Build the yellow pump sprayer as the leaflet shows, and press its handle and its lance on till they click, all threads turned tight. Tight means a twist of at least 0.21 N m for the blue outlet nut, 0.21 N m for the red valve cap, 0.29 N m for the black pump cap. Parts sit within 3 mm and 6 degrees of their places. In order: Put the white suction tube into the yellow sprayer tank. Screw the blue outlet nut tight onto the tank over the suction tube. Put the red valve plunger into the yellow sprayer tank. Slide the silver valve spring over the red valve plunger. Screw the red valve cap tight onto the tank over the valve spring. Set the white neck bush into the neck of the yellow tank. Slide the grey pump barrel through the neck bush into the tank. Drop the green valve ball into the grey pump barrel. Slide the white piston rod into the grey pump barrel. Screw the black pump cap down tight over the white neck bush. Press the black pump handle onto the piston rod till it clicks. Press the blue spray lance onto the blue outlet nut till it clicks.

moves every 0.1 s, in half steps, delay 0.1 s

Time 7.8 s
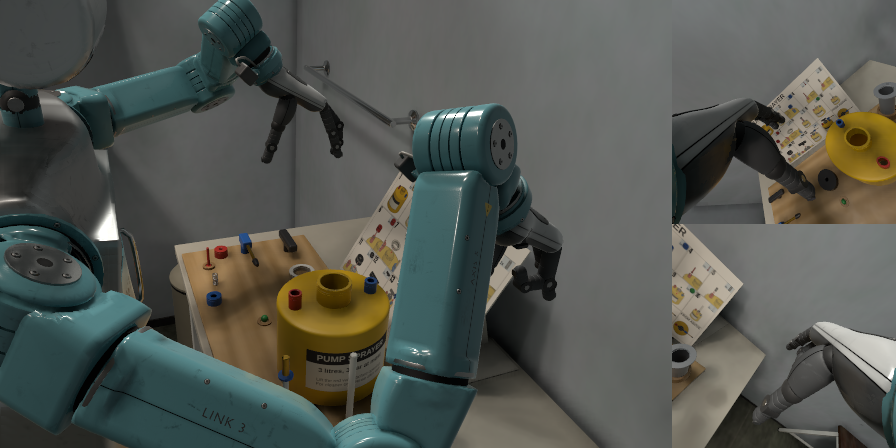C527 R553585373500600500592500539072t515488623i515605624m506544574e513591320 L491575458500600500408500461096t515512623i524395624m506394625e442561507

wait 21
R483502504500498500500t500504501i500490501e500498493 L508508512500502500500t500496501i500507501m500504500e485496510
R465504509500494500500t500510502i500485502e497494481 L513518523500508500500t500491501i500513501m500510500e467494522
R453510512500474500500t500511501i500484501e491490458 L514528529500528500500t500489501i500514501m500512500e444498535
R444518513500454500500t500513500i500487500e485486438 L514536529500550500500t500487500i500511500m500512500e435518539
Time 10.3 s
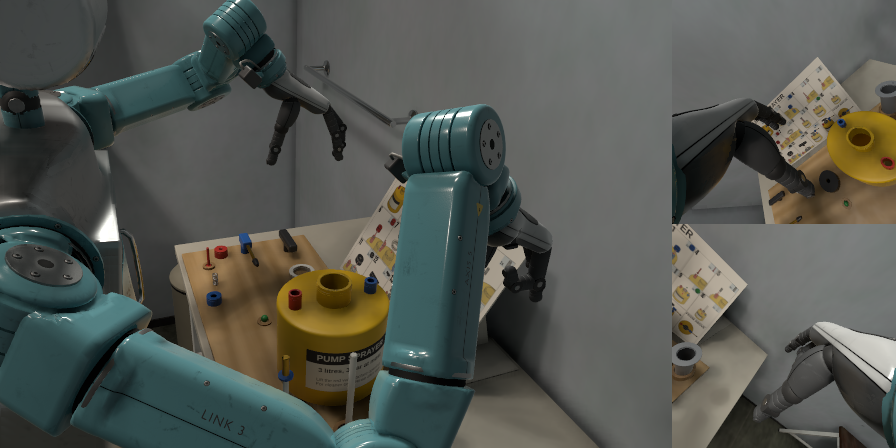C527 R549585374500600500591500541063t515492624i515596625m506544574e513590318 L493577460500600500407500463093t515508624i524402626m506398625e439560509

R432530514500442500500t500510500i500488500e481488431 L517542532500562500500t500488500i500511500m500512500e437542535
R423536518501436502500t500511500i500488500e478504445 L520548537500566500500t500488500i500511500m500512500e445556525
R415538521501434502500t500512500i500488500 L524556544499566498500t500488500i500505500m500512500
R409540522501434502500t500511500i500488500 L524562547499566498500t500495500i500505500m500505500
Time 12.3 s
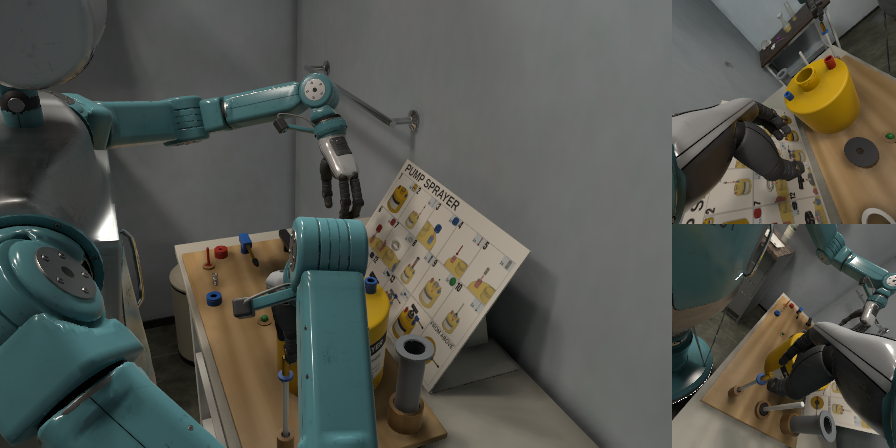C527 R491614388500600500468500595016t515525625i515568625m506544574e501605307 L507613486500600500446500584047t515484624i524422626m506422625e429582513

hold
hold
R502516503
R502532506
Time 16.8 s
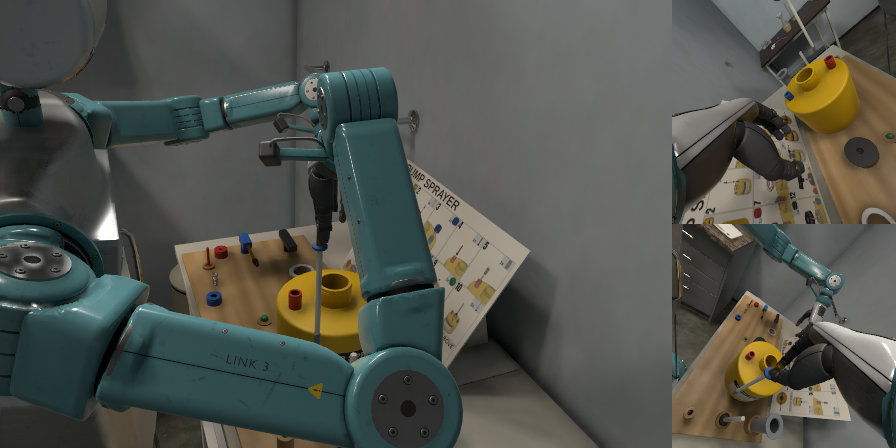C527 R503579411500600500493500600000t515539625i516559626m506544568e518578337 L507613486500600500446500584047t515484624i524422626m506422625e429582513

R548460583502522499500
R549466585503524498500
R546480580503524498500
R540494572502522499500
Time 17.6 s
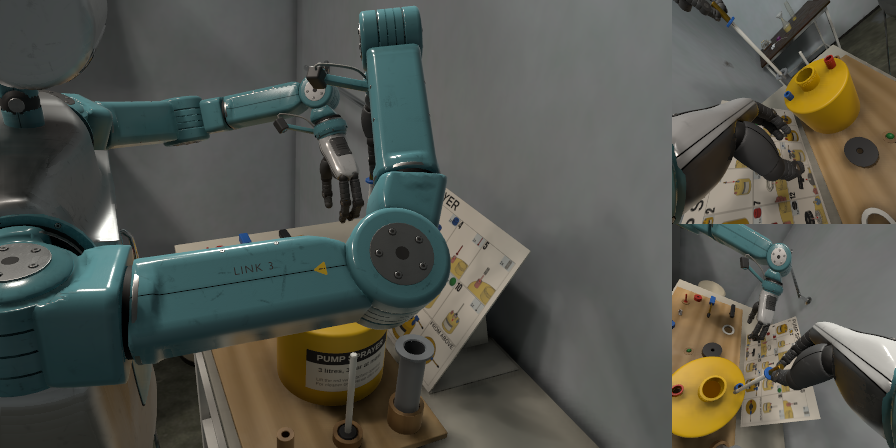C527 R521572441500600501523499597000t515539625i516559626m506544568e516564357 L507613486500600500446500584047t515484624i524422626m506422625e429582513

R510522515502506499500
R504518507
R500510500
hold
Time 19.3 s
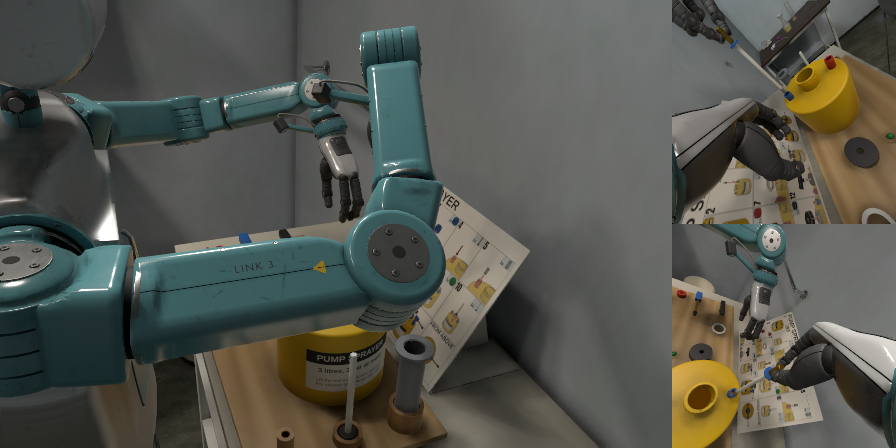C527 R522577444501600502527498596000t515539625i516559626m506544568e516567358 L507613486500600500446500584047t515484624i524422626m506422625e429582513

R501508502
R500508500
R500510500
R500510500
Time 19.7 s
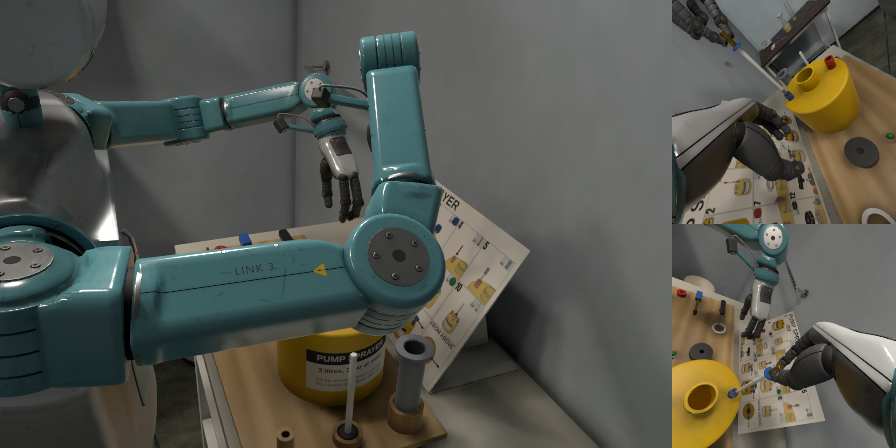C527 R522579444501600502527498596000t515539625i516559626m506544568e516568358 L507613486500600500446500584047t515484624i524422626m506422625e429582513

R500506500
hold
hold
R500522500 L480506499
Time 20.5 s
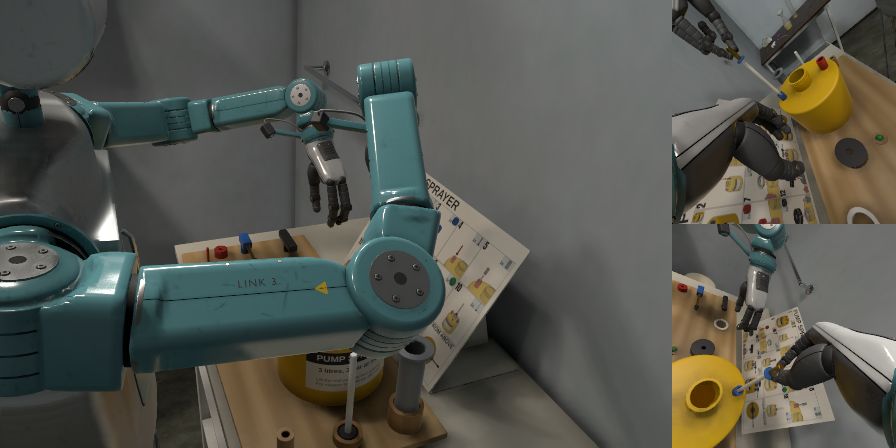C527 R522588444501600502527498596000t515539625i516559626m506544568e516574356 L499617486500600501442500582047t515484624i524422626m506422625e419584516

R499564498 L407560494498478501500
R501564497502500499500 L409562493498478501500
R501562497 L409564493500480500500
R499562498 L409564493500480500500
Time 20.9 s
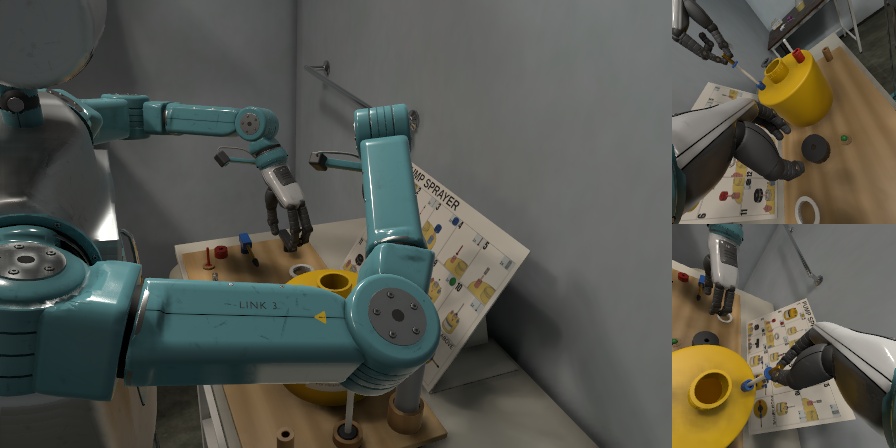C527 R522602444501600502527498596000t515539625i516559626m506544568e515582352 L480630485500600500429500570047t515484624i524422626m506422625e395583520

R500560500 L410564495500480500500
R500552500 L410564495498478501500
R500538500 L412562494498476501500
R501526497 L419558494500480500500
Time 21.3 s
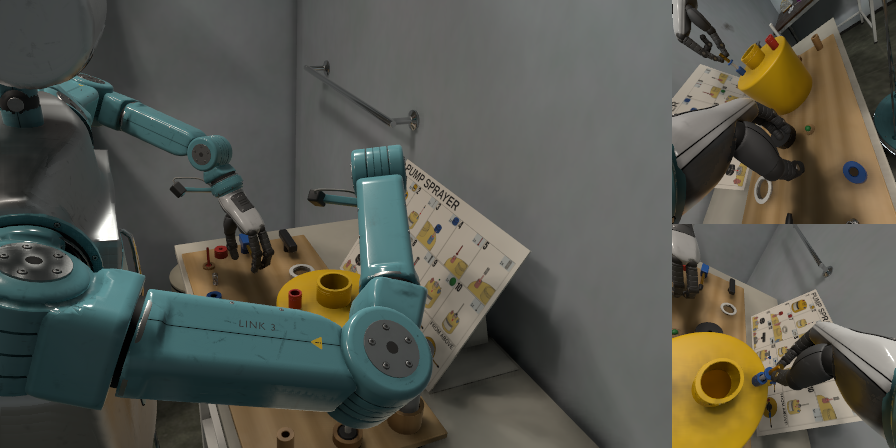C527 R522616443501600502527497596000t515539625i516559626m506544568e513591350 L458646483500600500417500556047t515484624i524422626m506422625e374571519

R500518500 L432552495500486500500
R500512500 L457542497
L483534499500498500500
L496520501
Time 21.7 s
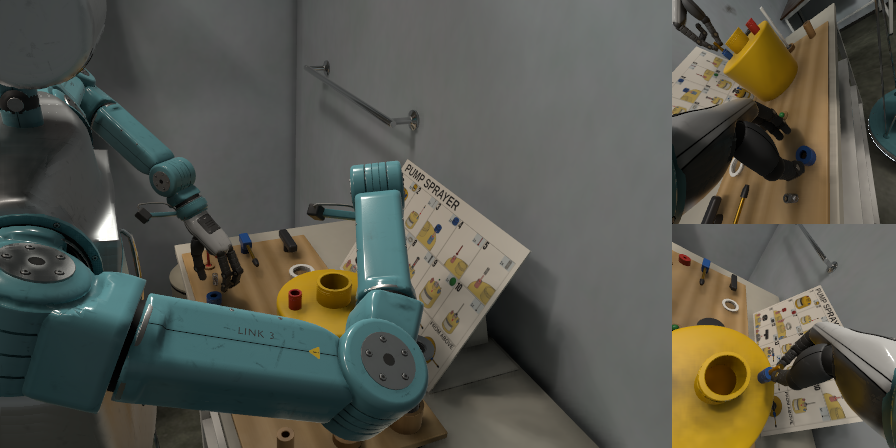C527 R522619443501600503527497596000t515539625i516559626m506544568e513592349 L446655482500600500413500548047t515484624i524422626m506422625e371567518

hold
hold
hold
Rt501503499i501497499
Rt500501500i500499500
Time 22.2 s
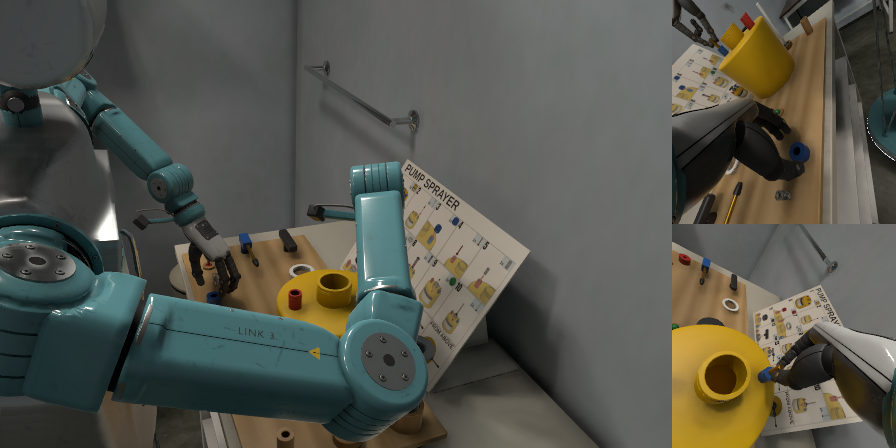C527 R522619443501600503527497596000t515539625i516559626m506544568e513592349 L445658482500600500412500548047t515484624i524422626m506422625e371568518

Rt500499500i500501500
Rt500498500i500502500
Rt500498500i500502500
Rt500497500i499503500
Rt500490500i499507500m500500502
Ri499505500m500499504
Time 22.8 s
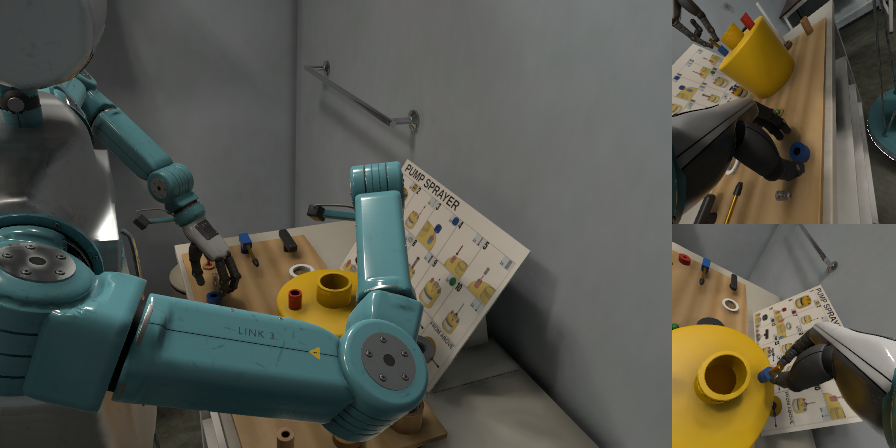C527 R522619443501600503527497596004t515534625i515563626m506544568e513592349 L445658482500600500412500548047t515484624i524422626m506422625e371568518

Rt500493500i500503500
Rm500499504
Rm500500502
Rm500500502
Rm500501502
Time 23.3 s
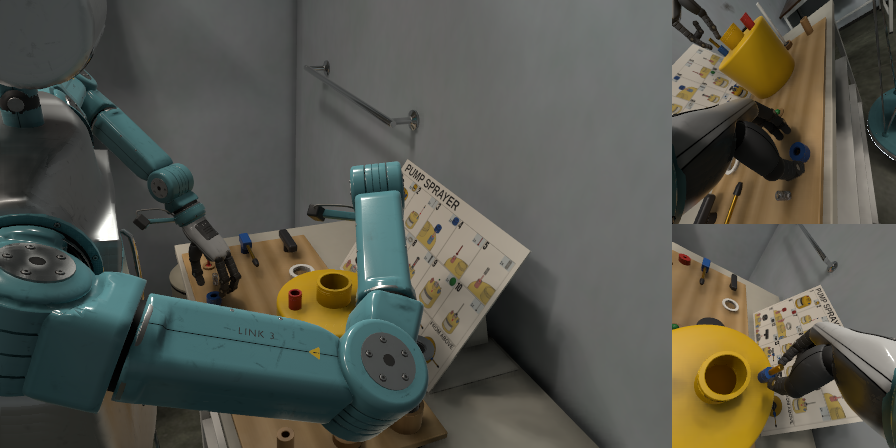C527 R522619443501600503527497596012t515527625i515566626m506543574e513592349 L445658482500600500412500548047t515484624i524422626m506422625e371568518

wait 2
R500484500 L502514499
R500470500e507480500 L503526501
R500468500e508478502 L501530502
R500476500e506484501 L500524500
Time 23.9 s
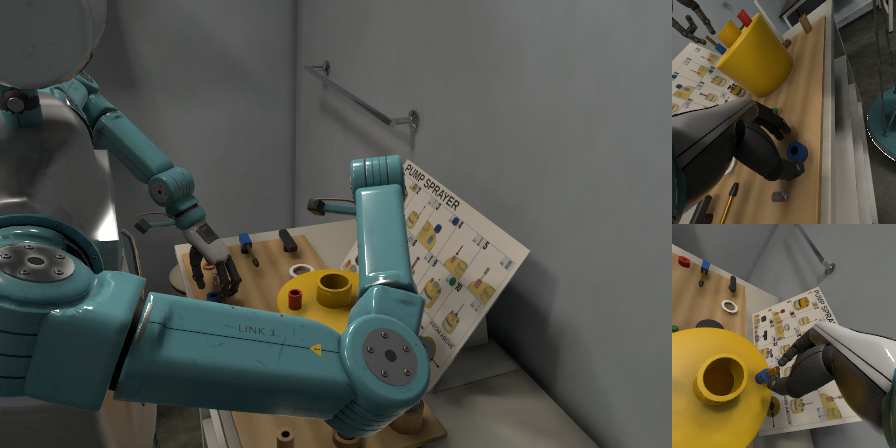C527 R522616443501600503527497596013t515527625i515566626m506544574e514590350 L446661482500600500412500548047t515484624i524422626m506422625e372571518

R500486500 L500514500
hold
hold
Lt500497500i500503500m500503500
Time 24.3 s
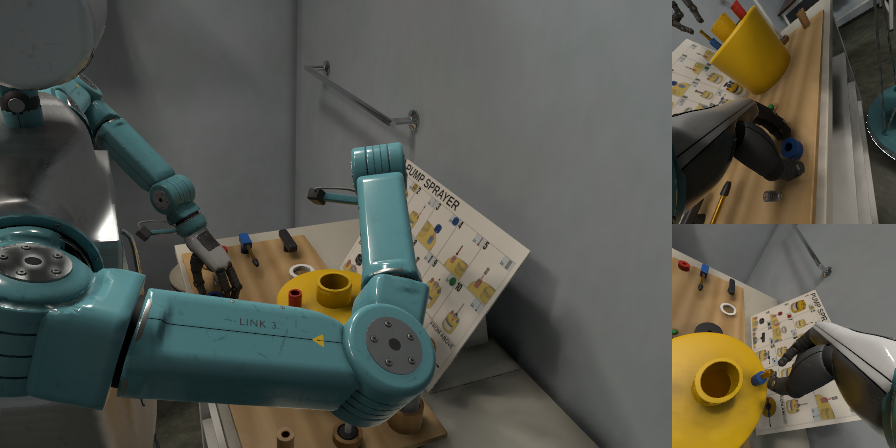C527 R522612443501600503527497596013t515527625i515566626m506544574e514588350 L446664482500600500412500548047t515484624i524422626m506422625e373573518

Lt500492500i500509500m500508500
Lt500488500i500513500m500512500
Lt500489500i500511500m500511500
Lt500495500m500505500
Lt500501500i500502500m501500500
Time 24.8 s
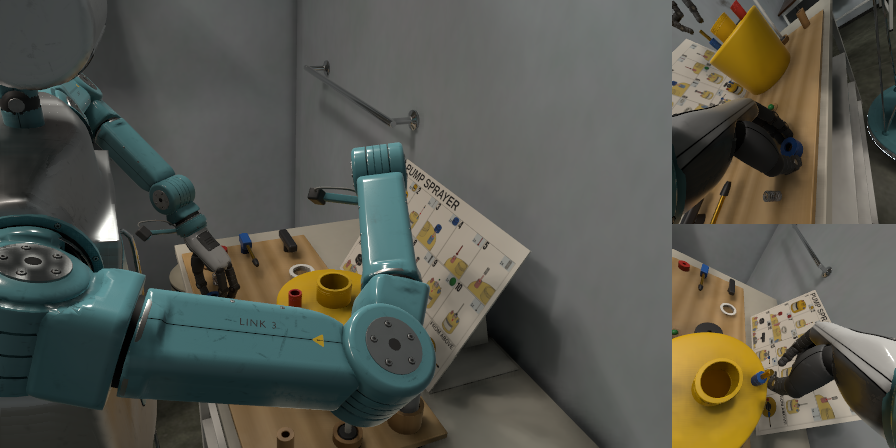C527 R522612443501600503527497596013t515527625i515566626m506544574e514588350 L446664482500600500412500548026t515474625i524433626m506433626e373573518

Lt500494498i499505498m500502498
Lt501485496i499508497m500507497
Lt502480494i498510497m499509497
hold
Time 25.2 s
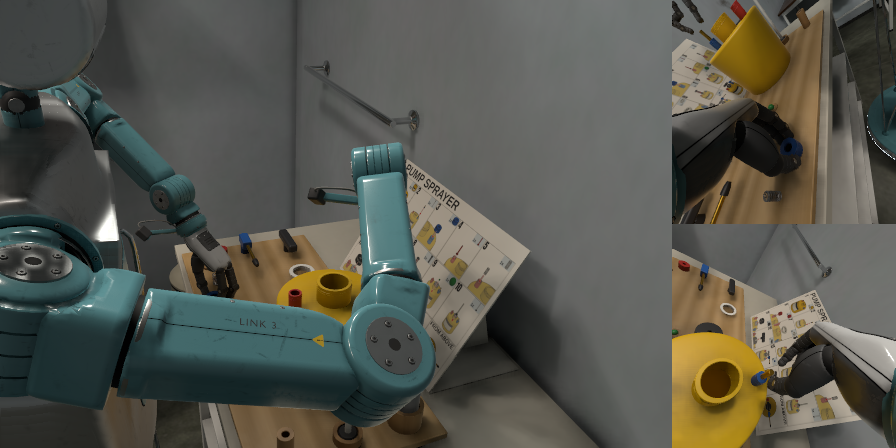C527 R522612443501600503527497596013t515527625i515566626m506544574e514588350 L446664482500600500412500548024t515474624i524435625m506435624e373573518

Lt502481494i498511497m500508497
Li499512497m500509497
hold
hold
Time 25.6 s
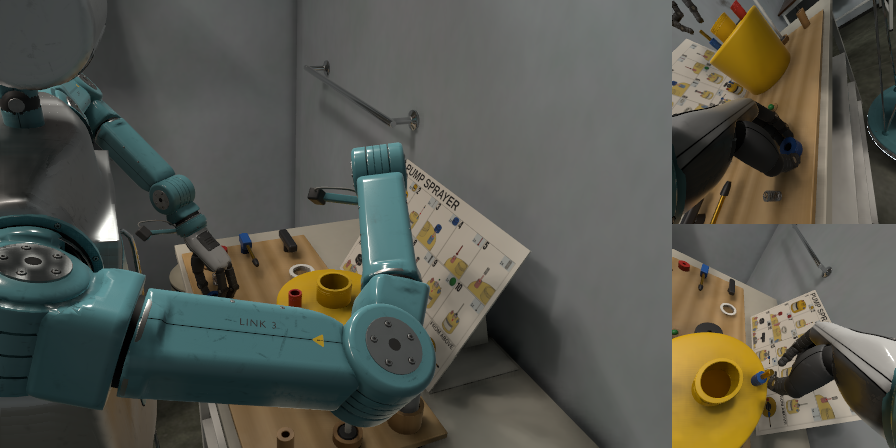C527 R522612443501600503527497596013t515527625i515566626m506544574e514588350 L446664482500600500412500548022t516473624i524435626m506435625e373573518

Rt500496500i500506501m499500504
Rt500484502i500518502m499504522
Rt500471501i502529501m498526543
Rt500466498i506530498m499551545
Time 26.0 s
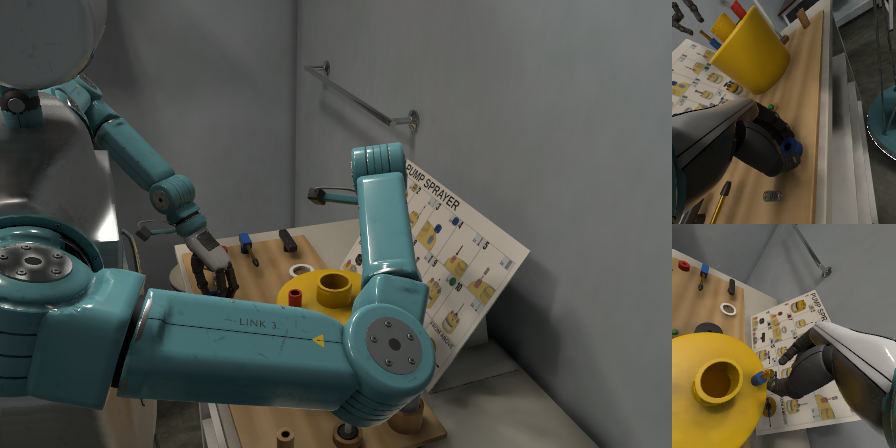C527 R522612443501600503527497596027t515519626i515578628m506544587e514588350 L446664482500600500412500548022t515473624i525435626m506435625e373573518

Rt500474496i506523496m499557528
Ri507512497m502536509
Rm502519500
hold
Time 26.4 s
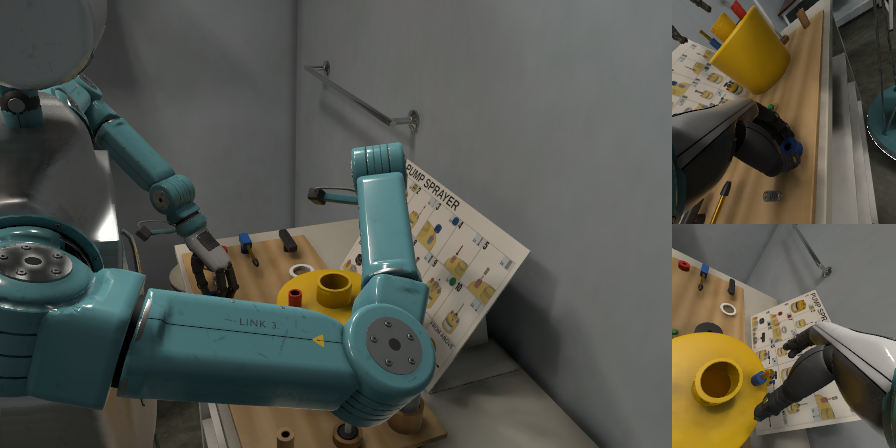C527 R522612443501600503527497596096t515489623i522604625m505600625e514588350 L446664482500600500412500548022t515473624i525435626m506435625e373573518

R499496498t500502501i501496501m501496500 L503498501
R496482493504502499500t500508501i500490501m500488500 L509484503500496500500
R492468481511504498500t500511501i500488501m500488500 L520468508500492500500
R481474453522510493500t500513501i500489500m500495500 L539450512500484500500
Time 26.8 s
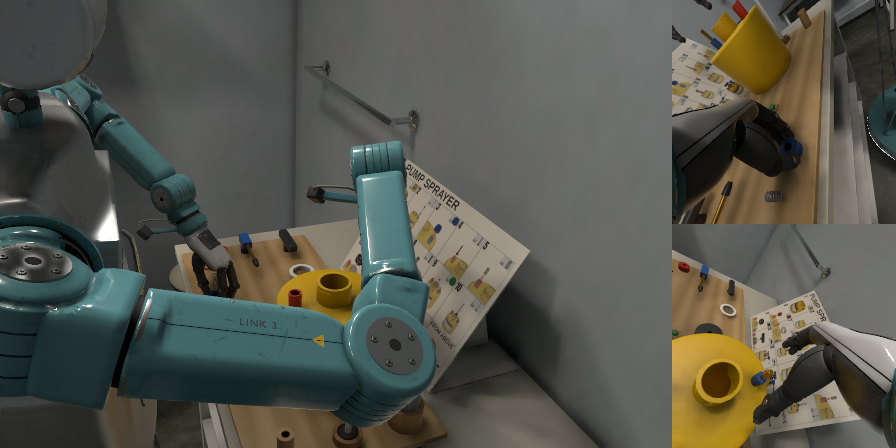C527 R522611443501600504527496596095t515490623i524601626m506599625e515588349 L446663483500600500412500547022t515473624i525435626m506435625e373573518

R467490426531516489500t500510501i500496500m500495500 L554438512500474500500
R457512411533516488500i500496500 L564430506500464500500
R456530412531514489500i500501500m500499500 L569430499500458500500
R461550423531514489500t500499500i500495500m500496500 L572438493500448500500
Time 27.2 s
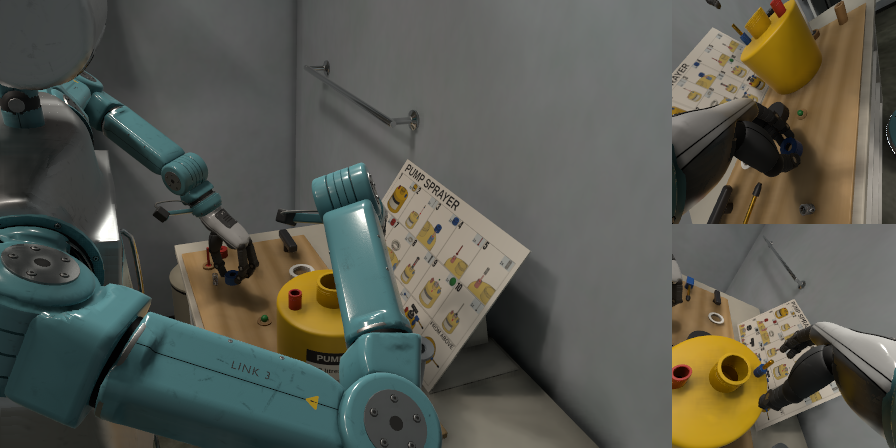C527 R515609427512596526536472589072t515503625i524591626m506590625e510599323 L459648485499600500404499527022t515473624i525435626m506435625e376573519

R467568436530514487500t500499499i500499500m500499500 L570446487500438500500
R476578456524512489500t500501500m500498500 L570450479500434500500e585570501
R485578474518510491500t501511500i499497500m500495500 L570454472502432499500e614574494
R492562488511506495500t500501500i500501500m500501500 L566456466502432499500
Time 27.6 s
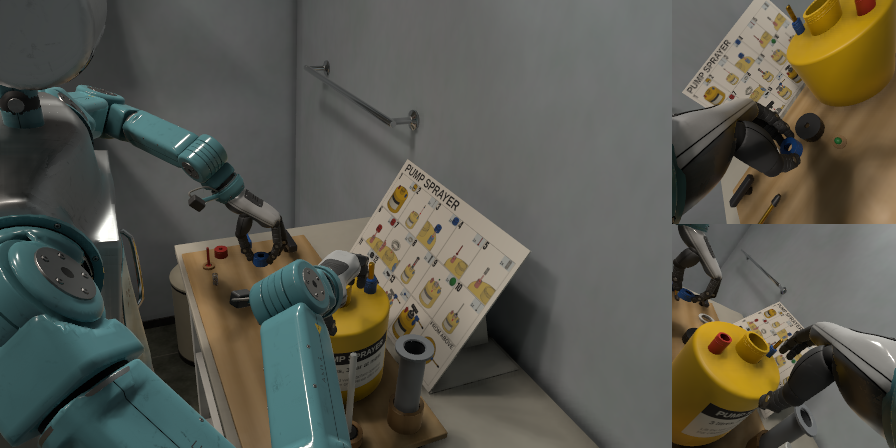C527 R509623416523587543541451577070t515503625i524589626m506588625e494612305 L474637481499600499402499482022t516473624i525435626m506435625e393587519

R498544494505502497500t500506500i500497500m500498500 L559458458500432500500
R500522500t500496499i500502500m500503500 L552460451500434500500
R500508500 L544462447501436502500e650518443
R500500500 L533468452501446502500e629446467
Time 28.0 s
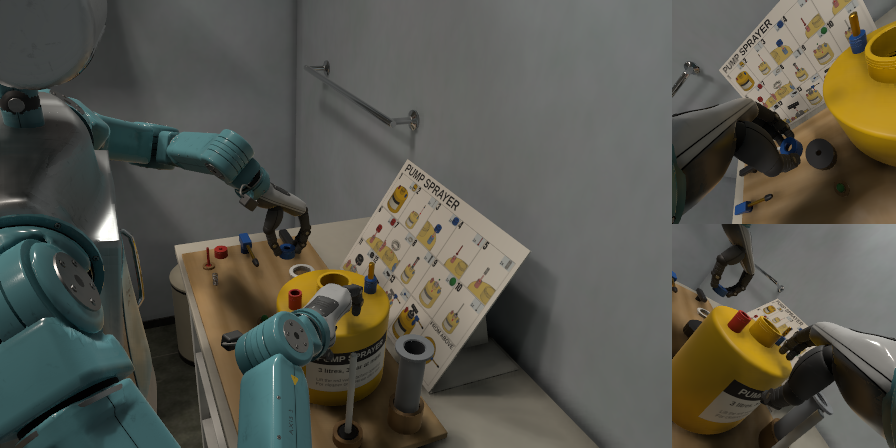C527 R508630415526585546541447575064t515508625i524587626m506587625e490615303 L485628474500600499419500441022t516473624i525435626m506435625e416598512

Rt500498500 L524474465503458501500e602396487
L518478473501462502500e583388483
L524476472499458503500e579396467
L537466461500448500500t502482495i497512496e585392443
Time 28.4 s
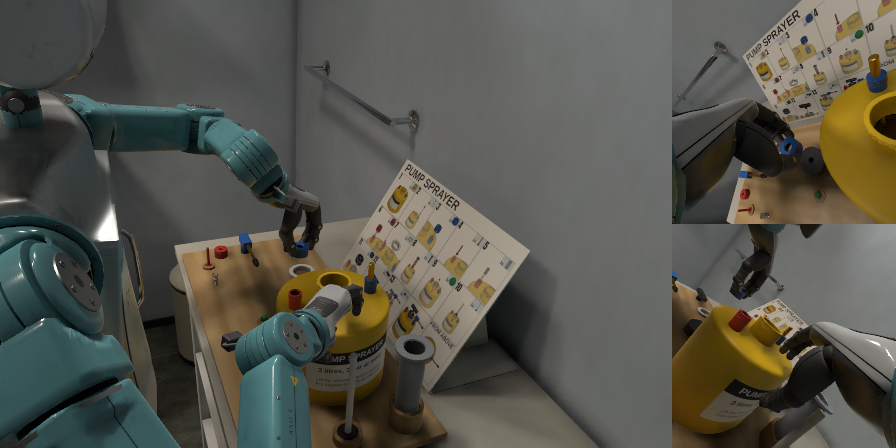C527 R508630415526585546541448575070t515504624i523589626m506589625e490615303 L491622464500600500447500415022t516473624i525435626m506435625e444576505

L547460455500438500500e587394421
L555456456500434500500e576410408
L560458457500434500500e560430407
L561462462500434500500e552444401
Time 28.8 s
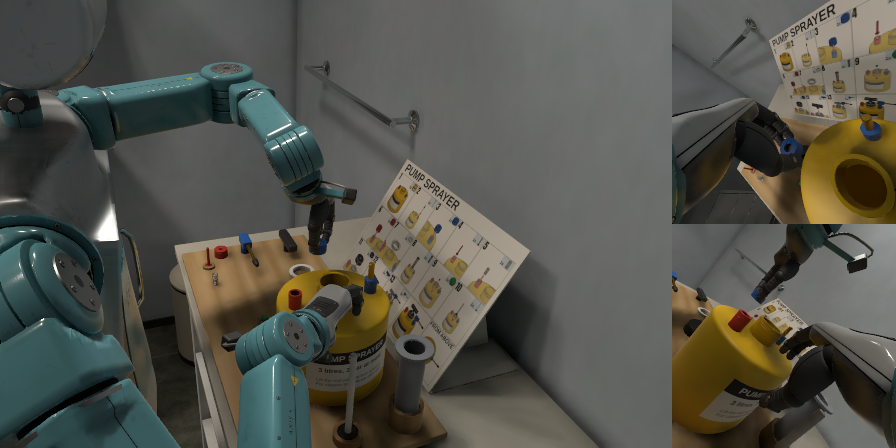C527 R508631415526585546541448575070t515504624i523589626m506589625e490615303 L500615456500600500484500401022t516473624i523436625m506436625e457560491

L560466465500434500500e542458400
L557474470499434498500e533468401
L553484474499438498500e527482400
L549494477502448499500e522500396
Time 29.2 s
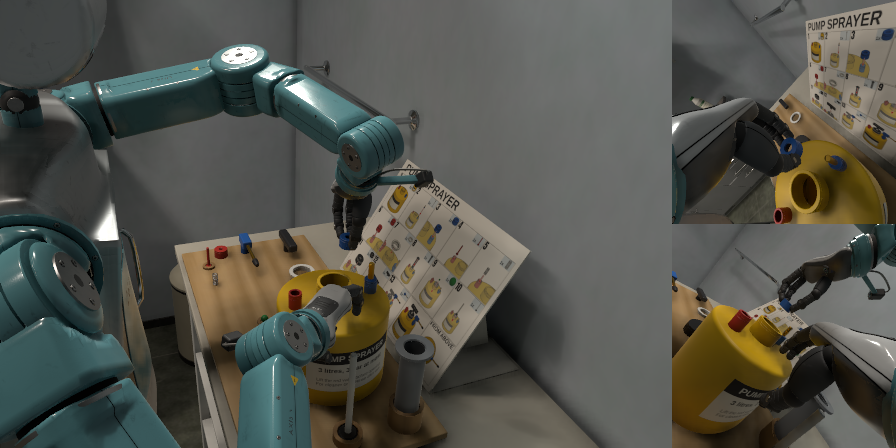C527 R509630415526585546541448575070t515504624i523589626m506589625e490615303 L514607448499600500539500408023t516473624i523436625m506436625e468549464

L543506478502460499500e517516400
L527518487501474497500
L514524496499486498500
L504516502499494498500
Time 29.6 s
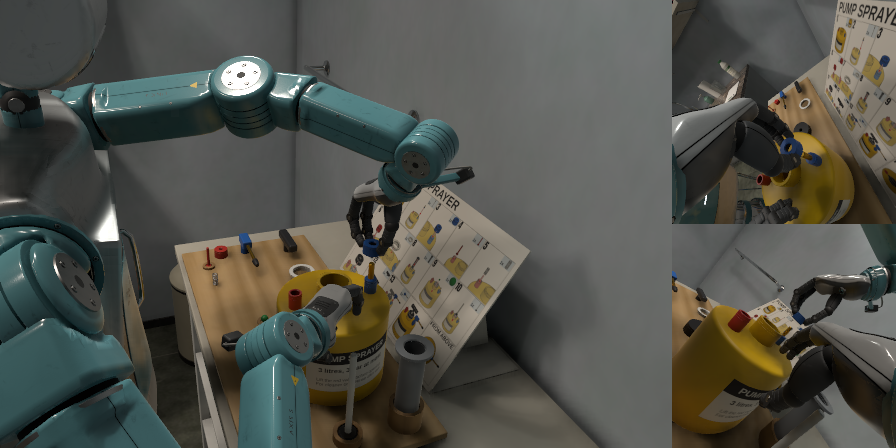C527 R508630415526585546541448575070t515504624i523589626m506589625e490615303 L522609444499600500562500421023t516473624i523436625m506436625e471554449

Lt501481494m500507497
hold
hold
hold
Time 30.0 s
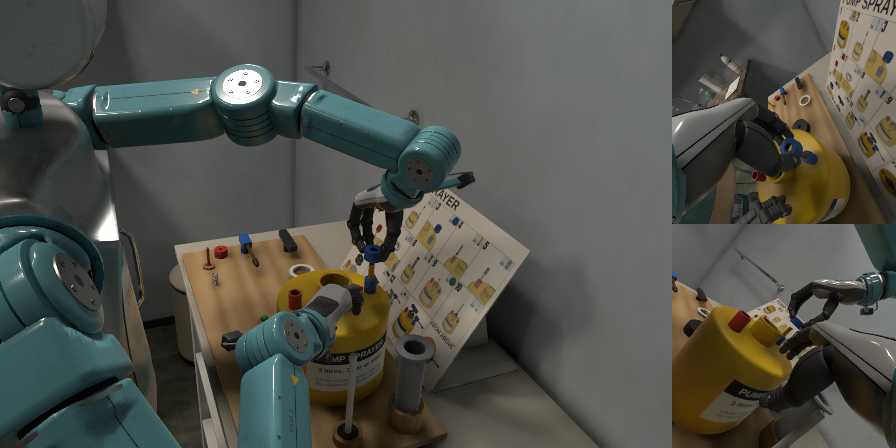C527 R508630415526585546541448575070t515504624i523589626m506589625e490615303 L522611444500600500563500422022t516473624i523436625m506436625e471555449

L500508500
L500514500
L500514500
L500512500
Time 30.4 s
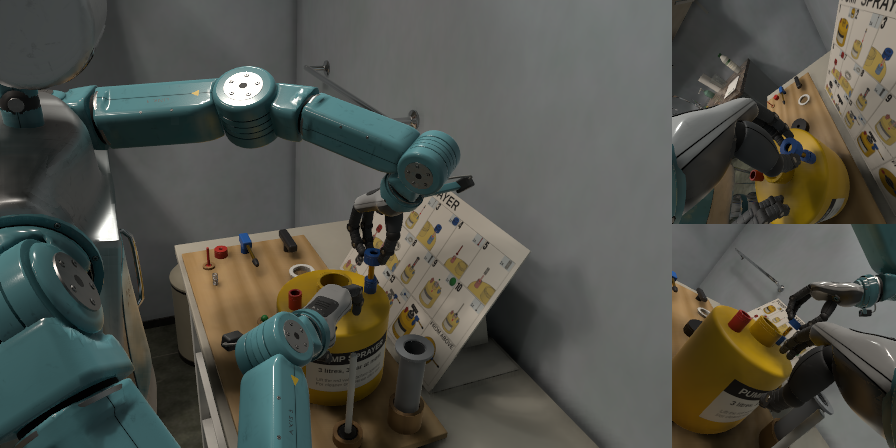C527 R508630415526585546541448575070t515504624i523589626m506589625e490615303 L522613444500600500563500422022t516473624i523436625m506436625e472556449

L500514500e502516503
R500502500 L500518500e502518503
R500510500 L500520500e501518504
R498518501 L500522500e502520503
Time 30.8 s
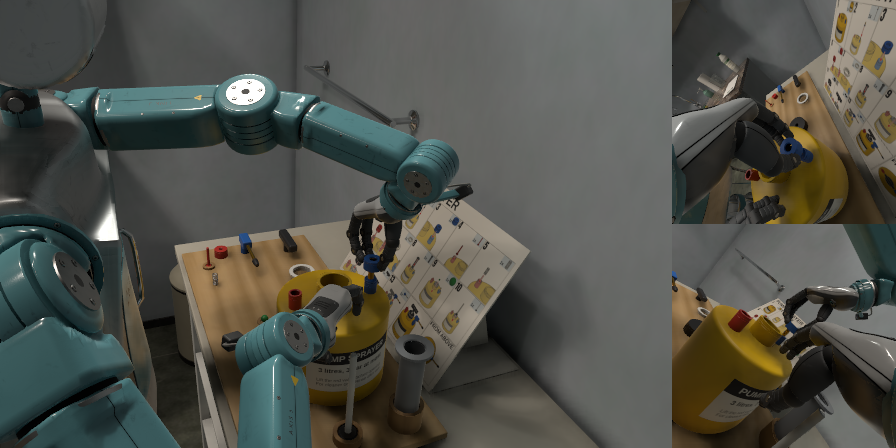C527 R509631415526585546541448575070t515504624i523589626m506589625e490615303 L522616444500600500563500422022t516473624i523436625m506436625e472558450

R499520503 L500524500t500481494
R502520503 L500524500
R503520505 L502520499
R502520503 L502516499
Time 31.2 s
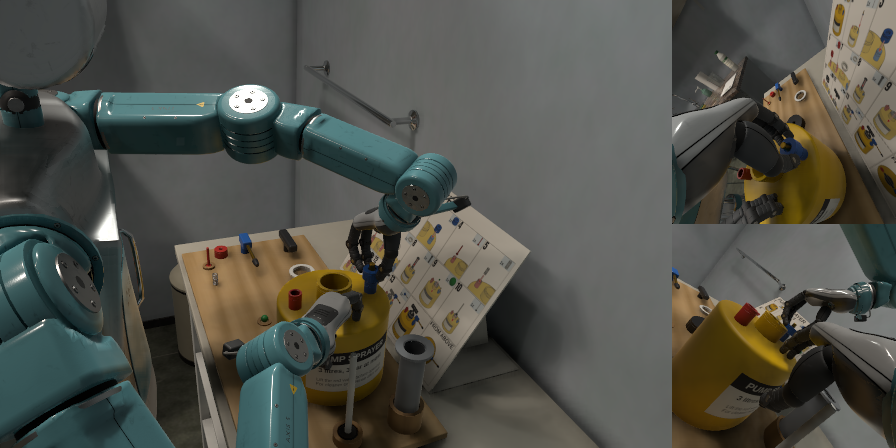C527 R509634416526585547541447574071t515504624i523590626m506591625e488617303 L522621444500600500563500422022t514473624i523436625m506435625e472563450

R503520501 L501510502
Ri501499500
R503516501m501496501
hold
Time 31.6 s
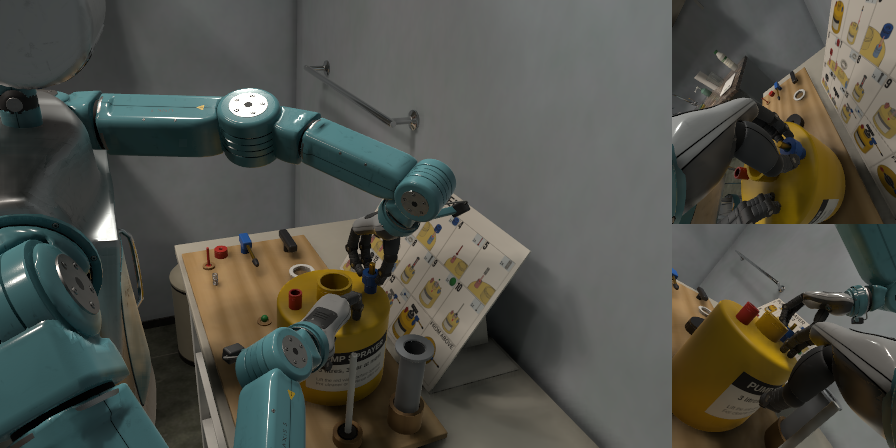C527 R509635416527584548540445573072t515504624i524591625m506592625e487618302 L522622444500600500563500422022t514473624i523436625m506436624e472563450

Rm500495501 L502502499500506500500e500506507
Ri500498500m500494501 L500502500500540500500e501506540
L503502501500576500500
Ri500498500m500493501 L503502501498596501500e486496584
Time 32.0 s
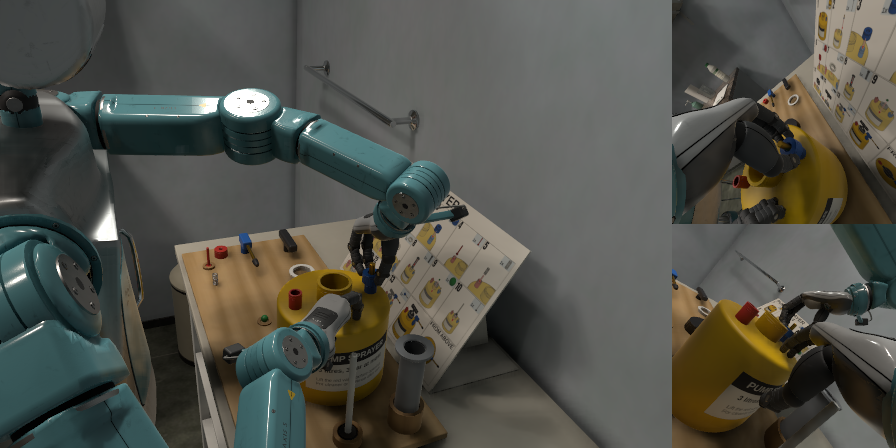C527 R509635416527584548540445573072t515504624i524590625m507592625e487618302 L522622444500600500538500408022t514473624i523436625m506435624e471563457

Ri500498500m500493501 L503502501500606500500
Rm500492501 L503502501500608500500e473472585
L502502499498610501500
Rm500492501 L502502499498610501500
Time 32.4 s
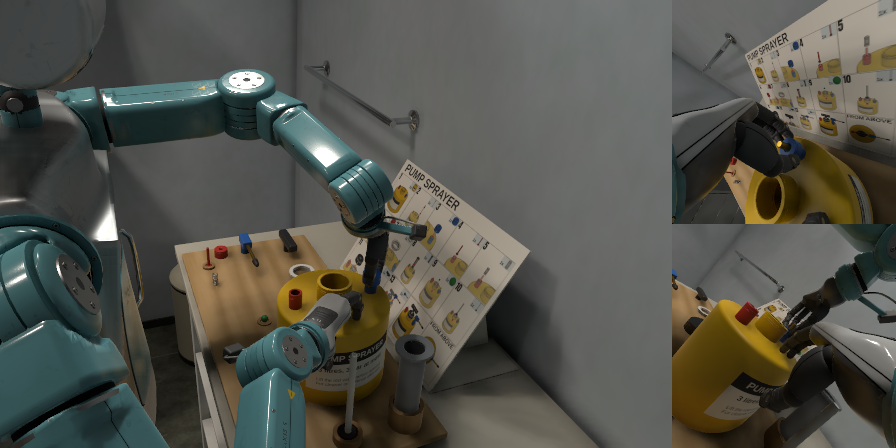C527 R509635416527584548540445573071t515504624i524589625m507591625e487618302 L522622444500600500460500408022t514473624i523436625m506435625e466559475

L502502499498608501500
Rm500491500 L502502499498608501500t503481495
L501504497498610501500e447496576
Ri500498501m500491500 L499504498498608501500
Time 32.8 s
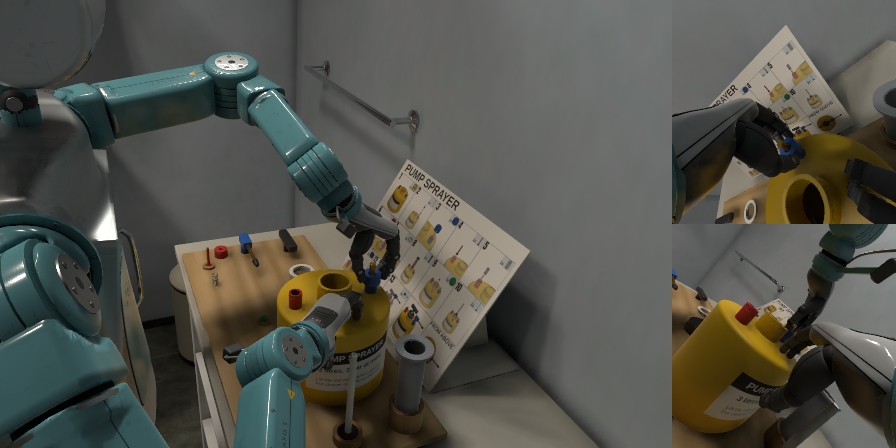C527 R509635416527583548540445573071t515504624i524589625m507591625e487618302 L522622444500600500410500456022t514473624i523436625m506435624e459557489

L499504498498606501500
Rm500491500 L499504498498598501500e463504539
Rm500490500 L499504498498584501500
L499504498498576501500
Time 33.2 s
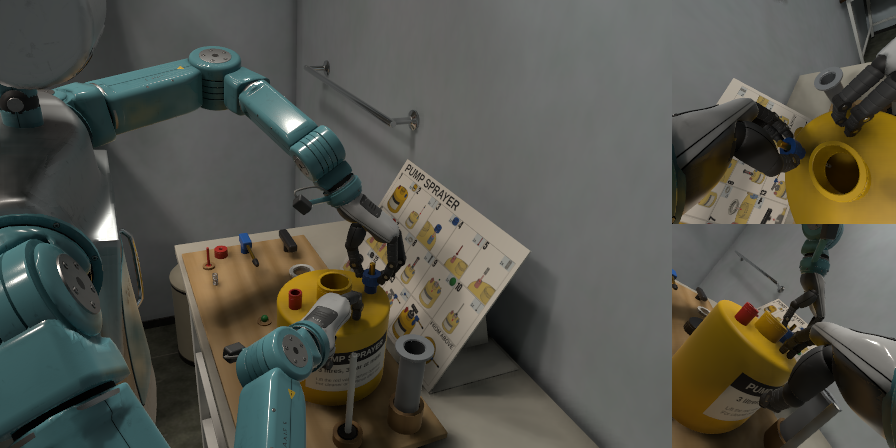C527 R509635416527583548540445573070t515504624i524589626m507591625e487618302 L522622444500600501407500536022t514473624i523436625m506435625e448557501

Ri500499500 L500504500498572501500
L502504499498572501500e506548498
L501502497500574500500e512570489
Rm500489500 L501502497500584500500e526584471
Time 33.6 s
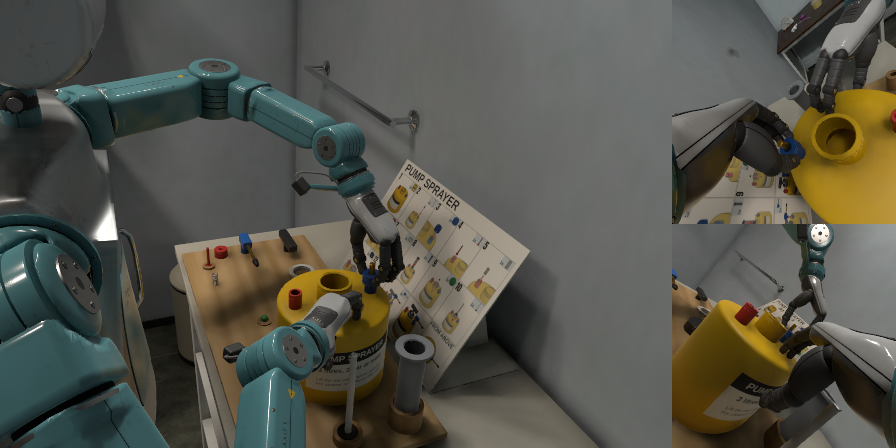C527 R509635416527583548540445573070t515504624i524589626m507591625e487618302 L522622444501600500439500579022t515473624i523436625m506436624e449567502

L500504500499598503500
L500504500499608503500
L500504500501610502500t502482495
Rm499488500 L499502498501584502500t501491498i499505499m500503499
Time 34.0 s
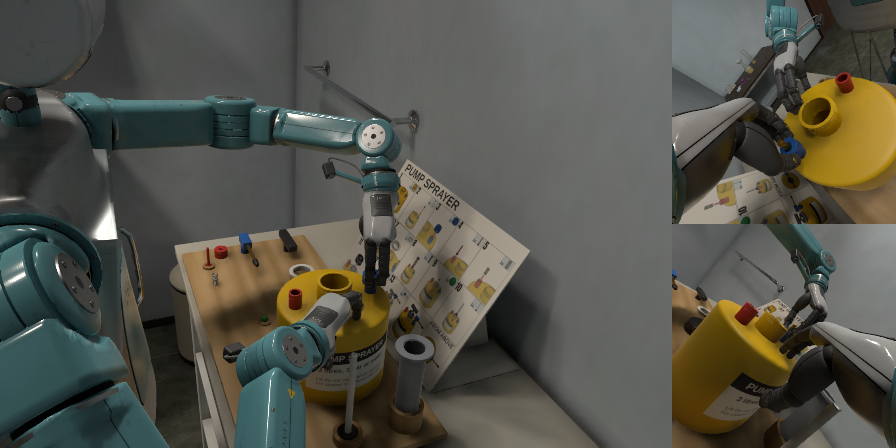C527 R509635416527583548540445573071t515504624i524589626m507591625e487618302 L522622444501600500500500600022t515473624i523436625m506436624e456575492

L499502498501542502500t499500500i499500500m500499500
Ri500500499 Lt499501500i500499500
Lt499501500i500498500m500498500
Rm500488500 Lt500501500i500498500m500498500
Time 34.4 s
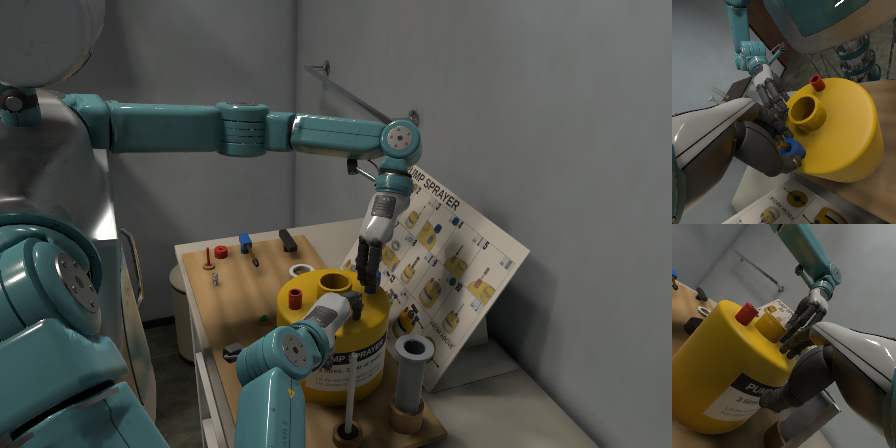C527 R509635416527583548540445573070t515504624i524589625m506590625e487618303 L522623444501600500528500596026t515476624i523434626m506434625e464574481

Lt500503500i500497500m500496500
Lt500504500i500494500m500495501
Ri501500501m500487500 Lm500495501
Lt500501500
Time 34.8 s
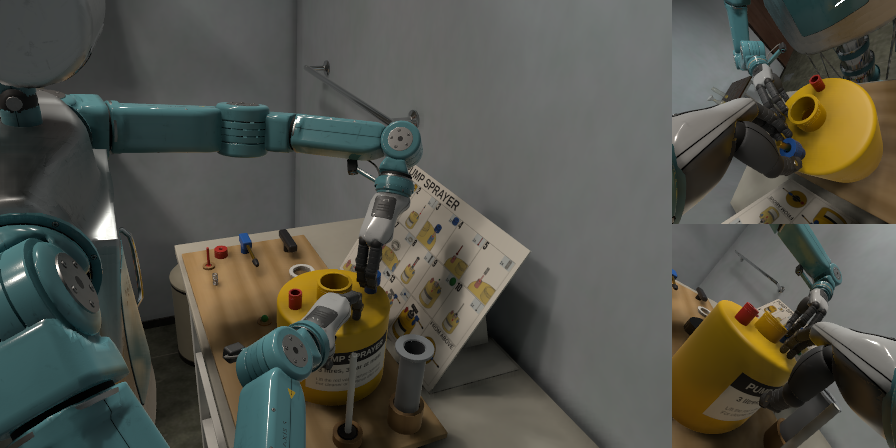C527 R509635416527583548540445573071t515504624i524589625m506590625e487618303 L522623444500600500528500596033t515479624i523430626m506430625e464574480

L501500502500484500500i501499500
Rm500487499 L502498503500442500500
Ri500499500 L502498503500406500500e440502593
Ri499499500 L501498502498394501500m501500500
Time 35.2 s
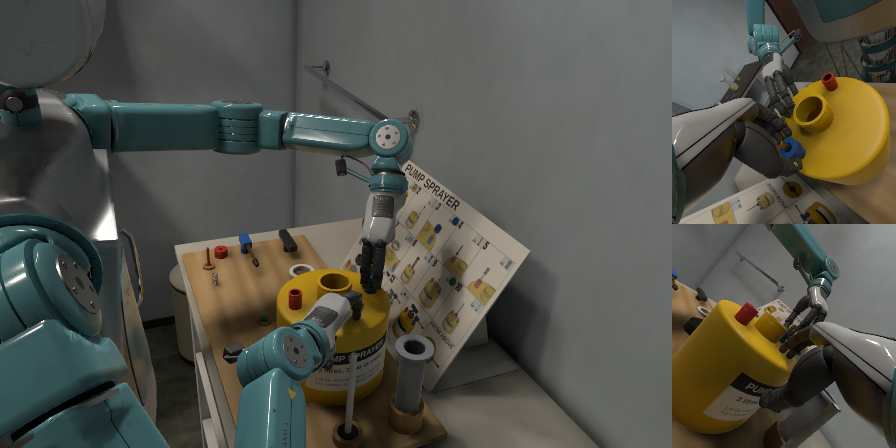C527 R509634416527583548540445573070t515504624i525589626m506590625e487618302 L522622444500600501490499599036t515479624i524428626m506428625e457575492

Rm500487499 L500498500497398499500
L500498500497408499500e456472549
L500498500499414498500
Rm500487499 L501500497499418498500
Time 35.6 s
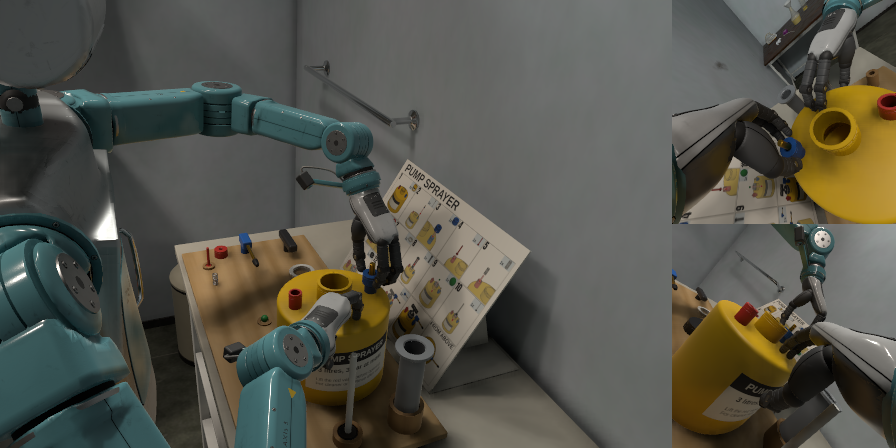C527 R509634416527583548540445573070t515504624i524589625m506590625e487618303 L522622444500600501428499569036t515479624i524428626m507428625e447569503

L501502497497418499500e496488505
L502502499498414501500
L503500501500406500500
Rm500486499 L504498499500400500500
